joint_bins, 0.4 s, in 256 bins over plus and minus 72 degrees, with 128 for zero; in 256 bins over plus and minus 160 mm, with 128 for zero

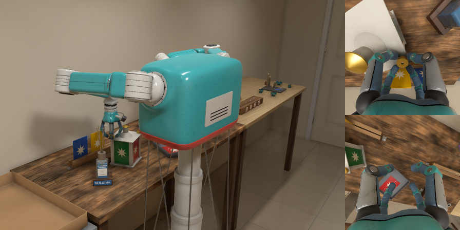R joints 68 68 -67 124 -109 78 5, 435 -248 266, 30 3 -95, -35 -92 -14, 50, tips 0 -32 123, 32 0 123, 0 32 123, -32 0 122. L joints 82 32 -93 99 -96 69 -142, 404 76 153, -1 -1 -100, -70 72 0, 29, tips 0 21 122, 21 0 123, 0 -21 123, -21 0 122. Torso joints 615. Base. Camera -800 1154 829, 58 -74 -33, -78 -62 3

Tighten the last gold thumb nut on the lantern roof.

128 128 128 128 128 128 128 102 128 128 128 128 128 128 128 128 128 128 128 128 132 131 131 132 133 132 131 64 128 129 129 128 128 128 128 127 128 127 128 129 128 128 128 128
